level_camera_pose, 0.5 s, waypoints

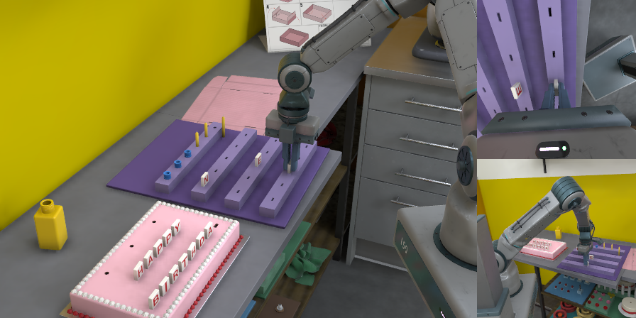R 119 753 1267, 0 100 0, 93 0 -37, 7. Base. Camera 804, 0 50 86, 100 0 0
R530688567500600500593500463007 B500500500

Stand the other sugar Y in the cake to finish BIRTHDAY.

R530683567500600500593500463004
